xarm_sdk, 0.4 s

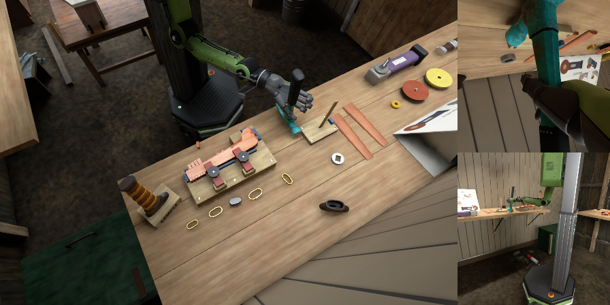R 683 -335 1000, 76 -52 38, 64 57 -51, 0, tips 65 95 80, 23 80 105, 4 84 111, -13 79 106. Base. Camera 758 -824 1623, -24 36 -90, 83 55 -1
arm.set_servo_cartesian([683.4, -334.6, 999.9, -53.2, 50.2, -94.4])
arm.set_gripper_position(0)
arm.move_thumb(65.0, 94.9, 80.1)
arm.move_index(22.8, 79.7, 104.9)
arm.move_middle(4.4, 84.3, 110.8)
arm.move_ring(-13.4, 78.7, 105.8)
base.move(0.0, 0.0, 0.0)

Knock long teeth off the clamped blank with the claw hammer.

arm.set_servo_cartesian([685.8, -315.7, 1000.3, -54.3, 46.8, -94.7])
arm.move_thumb(40.3, 106.8, 75.1)
arm.move_index(23.9, 79.7, 105.0)
arm.move_middle(4.3, 84.4, 111.1)
arm.move_ring(-13.4, 78.5, 105.8)
